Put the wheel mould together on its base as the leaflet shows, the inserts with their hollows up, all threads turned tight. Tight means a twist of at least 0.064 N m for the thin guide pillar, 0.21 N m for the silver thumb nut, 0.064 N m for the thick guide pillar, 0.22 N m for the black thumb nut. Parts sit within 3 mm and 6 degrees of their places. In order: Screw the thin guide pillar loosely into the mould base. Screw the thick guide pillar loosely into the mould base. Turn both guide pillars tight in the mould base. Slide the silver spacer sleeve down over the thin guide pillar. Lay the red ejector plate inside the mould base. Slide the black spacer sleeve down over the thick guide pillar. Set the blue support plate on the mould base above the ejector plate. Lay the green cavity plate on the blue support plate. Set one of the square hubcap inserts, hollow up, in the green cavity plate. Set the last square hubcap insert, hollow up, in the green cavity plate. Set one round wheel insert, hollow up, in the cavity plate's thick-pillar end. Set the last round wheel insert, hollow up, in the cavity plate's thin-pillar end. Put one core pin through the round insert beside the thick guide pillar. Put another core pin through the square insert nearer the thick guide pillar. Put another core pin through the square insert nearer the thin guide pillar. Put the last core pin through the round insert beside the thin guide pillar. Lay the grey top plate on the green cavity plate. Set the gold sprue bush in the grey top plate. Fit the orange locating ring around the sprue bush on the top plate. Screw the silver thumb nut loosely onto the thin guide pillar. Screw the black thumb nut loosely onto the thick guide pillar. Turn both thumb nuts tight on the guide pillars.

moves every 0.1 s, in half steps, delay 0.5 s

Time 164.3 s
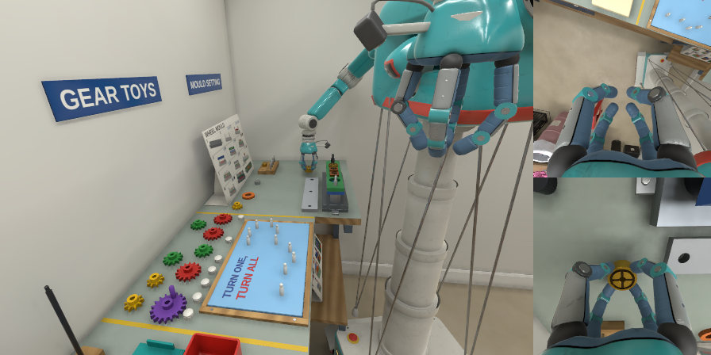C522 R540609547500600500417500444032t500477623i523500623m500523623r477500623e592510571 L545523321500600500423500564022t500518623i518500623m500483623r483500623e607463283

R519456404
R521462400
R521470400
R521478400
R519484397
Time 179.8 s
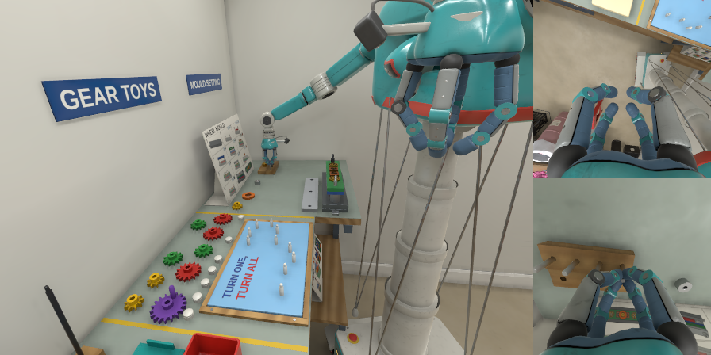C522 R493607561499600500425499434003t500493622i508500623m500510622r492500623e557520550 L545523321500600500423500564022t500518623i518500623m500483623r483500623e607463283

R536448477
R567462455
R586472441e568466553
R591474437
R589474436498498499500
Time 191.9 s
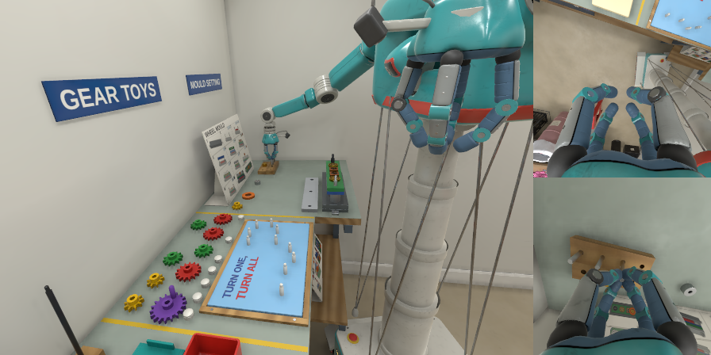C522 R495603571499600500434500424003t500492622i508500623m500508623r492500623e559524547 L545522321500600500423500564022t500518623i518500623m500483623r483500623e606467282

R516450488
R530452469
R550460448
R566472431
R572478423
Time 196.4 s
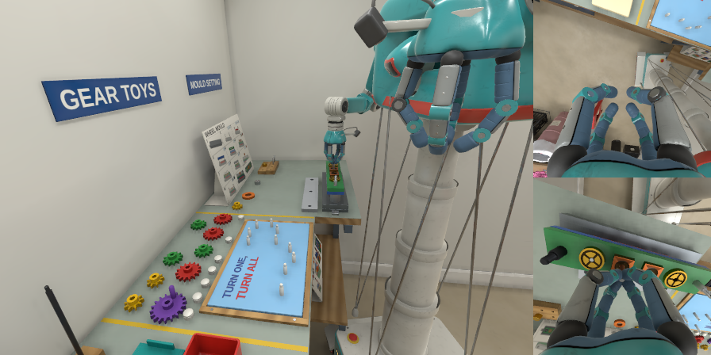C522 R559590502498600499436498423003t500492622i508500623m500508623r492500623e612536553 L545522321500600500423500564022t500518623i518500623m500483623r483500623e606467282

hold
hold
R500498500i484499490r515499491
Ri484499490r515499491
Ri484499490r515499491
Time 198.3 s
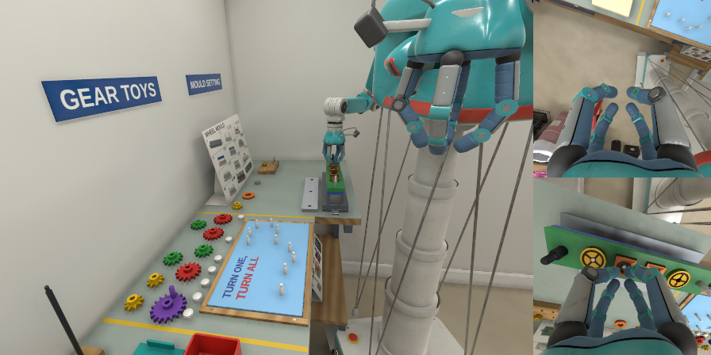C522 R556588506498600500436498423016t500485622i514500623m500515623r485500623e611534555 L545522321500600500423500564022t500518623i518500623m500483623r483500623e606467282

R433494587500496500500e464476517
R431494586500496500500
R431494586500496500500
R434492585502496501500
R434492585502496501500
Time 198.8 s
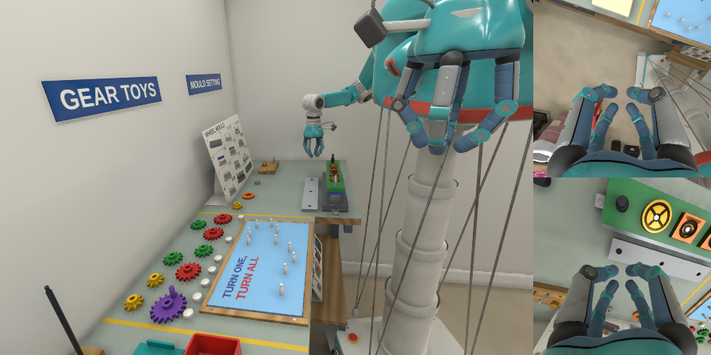C522 R538587529500600500439499421019t500484623i516500623m500516623r484500623e602526562 L545522321500600500423500564022t500518623i518500623m500483623r483500623e606467282

R431494586
R431494586500496500500
R433494587
R436494584502496501500
R441494577502496501500
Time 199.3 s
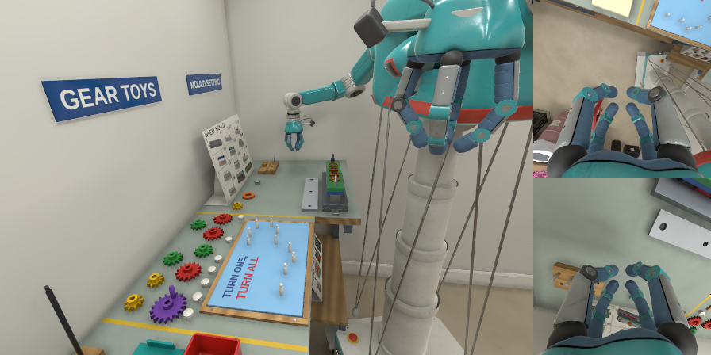C522 R519586552500600500442500419019t500484623i516500623m500516623r484500623e590521565 L545522321500600500423500564022t500518623i518500623m500483623r483500623e606467282

R456494560
R471496542
R485496523
hold
hold
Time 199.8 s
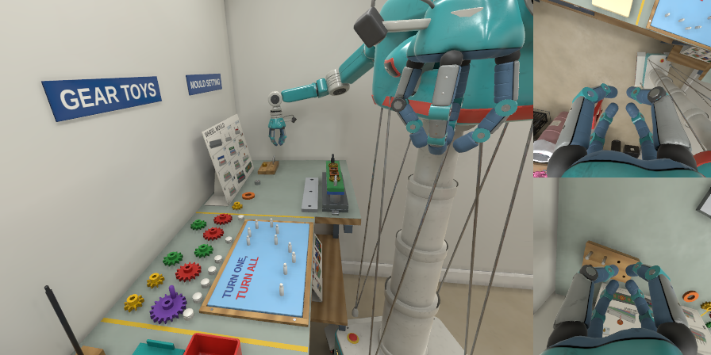C522 R502585573500600499444499417019t500484623i516500623m500516623r484500623e575518562 L545522322500600500423500564022t500518623i518500623m500483623r483500623e606467282

hold
R502500501500498500500
R502508501e502516499 L502508501e500514500
R502524499e501534496 L502524501e500530500
R502538499e502546494 L502538499e500542500
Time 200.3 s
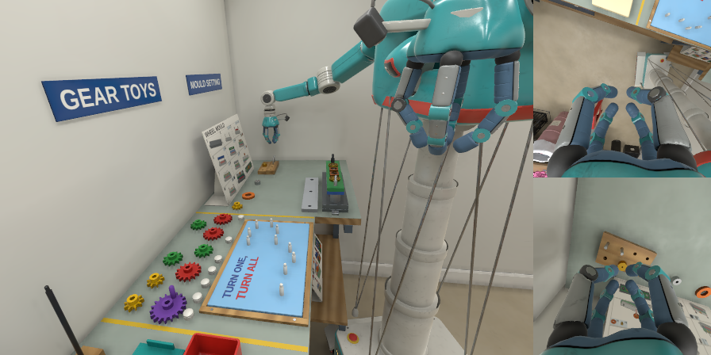C522 R496584580500600500445500417019t500484623i516500623m500516623r484500623e564515558 L545522321500600500423500564022t500518623i518500623m500483623r483500623e606467282

R500542500e500548494 L501542498e500544500
R500538500e501548496 L500538500e500544500
R500524500e502536499 L502522501e500532500
Re502518499 L502508501e500514500
R502498501
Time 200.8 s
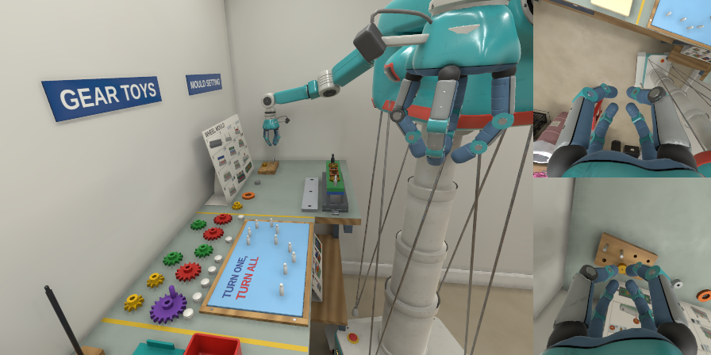C522 R497589580500600500446500416019t500484623i516500623m500516623r484500623e564521557 L545527321500600500423500564022t500518623i518500623m500483623r483500623e606472282

hold
hold
hold
R502514501
R502530501501500502500
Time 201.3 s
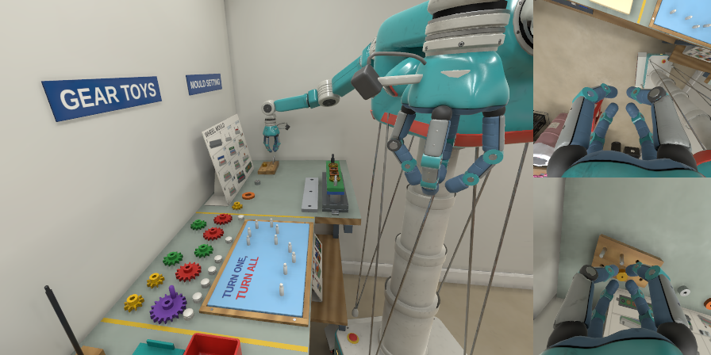C522 R497595580500600500446500416019t500484623i516500623m500516623r484500623e564528557 L545533321500600500423500564022t500518623i518500623m500483623r483500623e606479282

R500538500
R502536501
R500532500
R500526500
hold
R502502501
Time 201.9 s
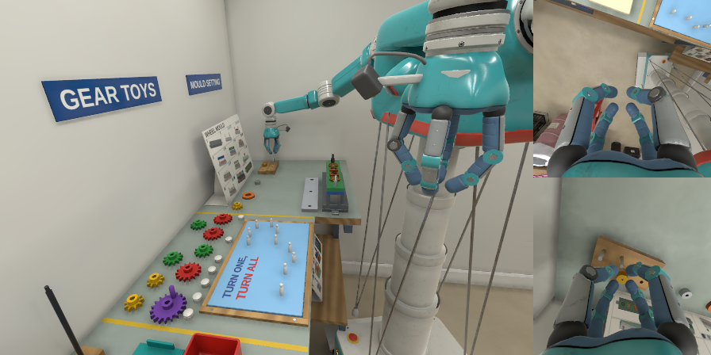C522 R497600580499600500446500416019t500484623i516500623m500516623r484500623e563530554 L545533321500600500423500564022t500518623i518500623m500483623r483500623e606479282

hold
hold
hold
R502498501500502500500t500505500i495500500m500496500r505500500
hold
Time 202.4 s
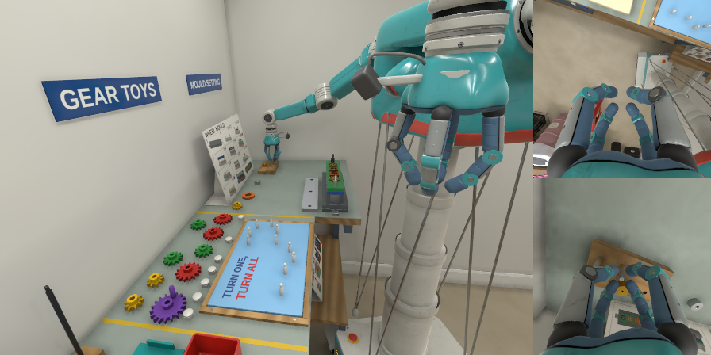C522 R496607580499600500446500416019t500484623i516500623m500516623r484500623e560531552 L545534321500600500423500564022t500518623i518500623m500483623r483500623e606479282

Rt500506500i495500500m500495500r505500500
Rt500506500i495500500m500495500r505500500
Rt500506500i495500500m500495500r505500500
Rt500506500i495500500m500495500r505500500
R500498500t500502499i498500499m500498499r502500499
Rt500506496i492500495m500491495r508500495
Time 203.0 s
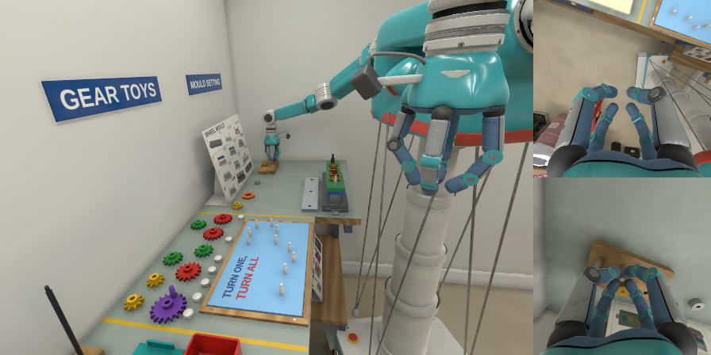C522 R497607580499600500445500417012t500488623i512500623m500513623r488500623e560531552 L545533321500600500423500564022t500518623i518500623m500483623r483500623e606479282

Rt500510493i486500491m500485491r514500491
Rt500512492i483500489m500482489r517500489
Rr516500490
Ri484500490
hold
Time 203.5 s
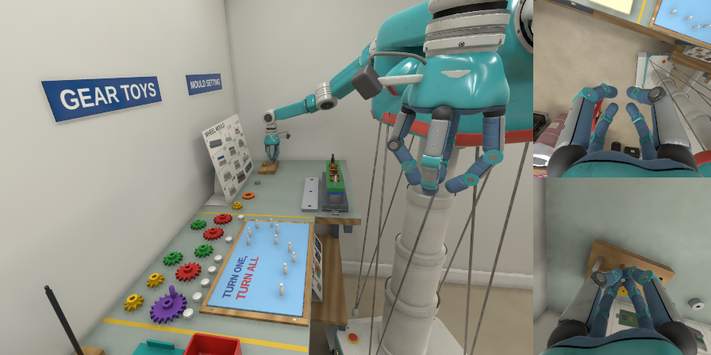C522 R497607580499600500445500417004t500493624i509500624m500510624r491500624e560531551 L545534321500600500423500564022t500518623i518500623m500483623r483500623e606479282

hold
R500492500e499496498 L502492501e500496500
R500478500e499484496 L502480501e500484500
R502464501e500472494 L502466501e500470500
R502460499500498500500e500466494 L502460499e500464500
R502466499e497472495 L502466499e500468500
Re499486496 L500482500e500484500
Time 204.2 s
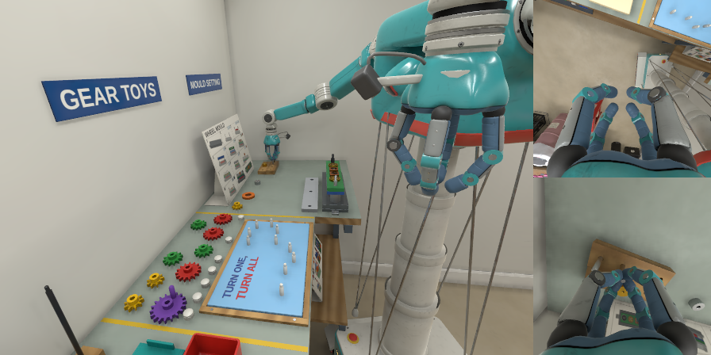C522 R496607580499600500445500417003t500494623i508500623m500510623r492500623e560531551 L545534321500600500423500564022t500518623i518500623m500483623r483500623e606479282

R502494501
hold
hold
hold
R504478495
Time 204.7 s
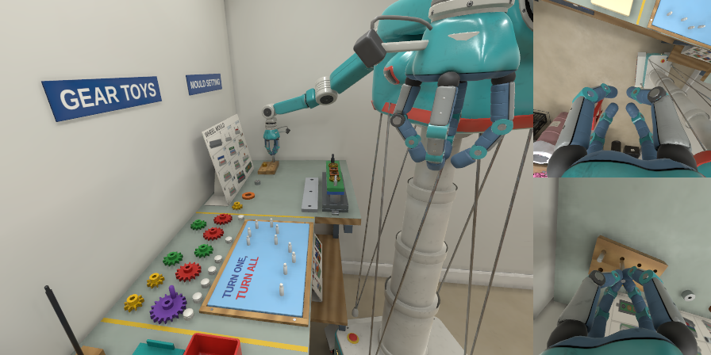C522 R497599580499600500446500416003t500494623i508500623m500510623r492500623e560525550 L545526321500600500423500564022t500518623i518500623m500483623r483500623e606472282

R508460486
R526462462
R546476434t500510494i485501491m500482489r515501491
R557482417
R560480409i485501491r515501491
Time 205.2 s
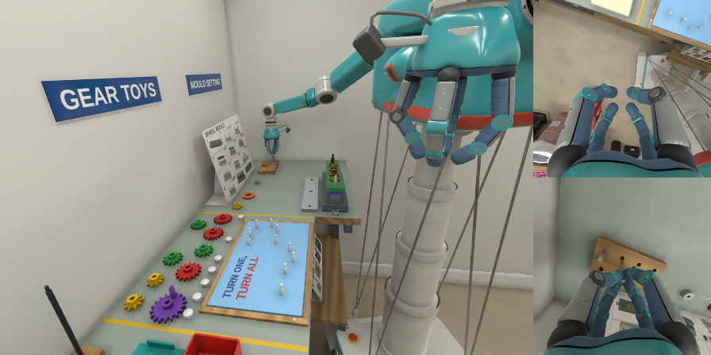C522 R497598580499600500446500416003t500494623i508500623m500510623r492500623e561525551 L545525321500600500423500564022t500518623i518500623m500483623r483500623e606471282

R560480407i485501491r515501491
R558480406i485501491r515501491e560526494
R560480407i485501490m500482488r515501491
R560480407i485501491r515501491
R560480409i485501491r515501491
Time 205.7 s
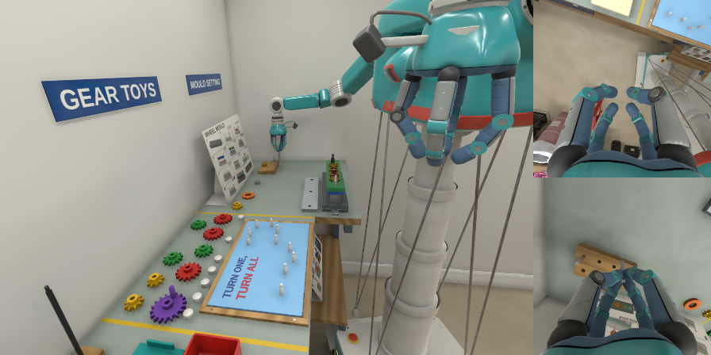C522 R508591562499600501445500416003t500494623i508500623m500510623r492500623e581531557 L545525321500600500423500564022t500518623i518500623m500483623r483500623e606471282

R558480408i485501491m500482489r515501491
R558480408i485501491r515501491
R560480407i485501491r515501491e521510493
R560480409i485502491r515502491e505492510
R561480409i485502491r515502491e494488513
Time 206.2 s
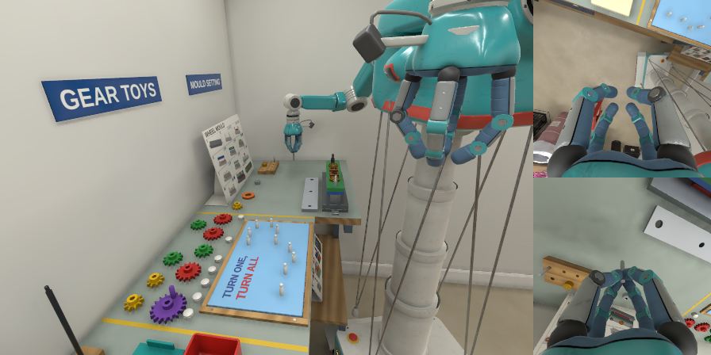C522 R523586540499600501445500416002t500494623i508500623m500510623r492500623e593536556 L545525321500600500423500564022t500518623i518500623m500483623r483500623e606471282

R560480409i485502491r515502491e483490510
R560480409i485502491r515502491e467490507
R556482414i485502491r515502491e461496497
R551484423i485502491r515502491e458504488
R537492442i485502491r515502491e469510485 L502498501
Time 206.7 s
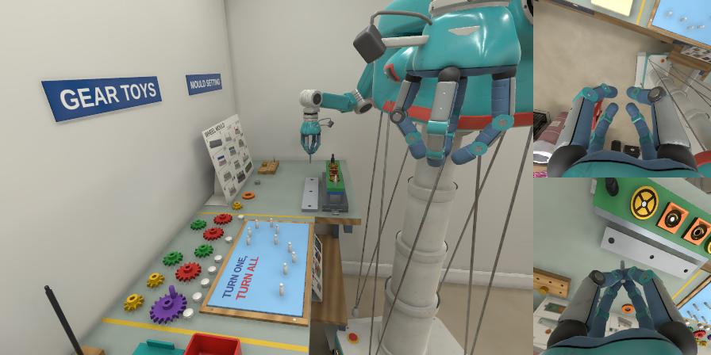C522 R541581513499600501446500416002t500494623i508500623m500510623r492500623e599538555 L545525321500600500423500564022t500518623i518500623m500483623r483500623e606471282

R523504463i485502491r515502491
R511510482499500498500i485502491r515502491
R506512495i485502491r515502491
R502510501i485502491r515502491
R500508500i485502491r515502491
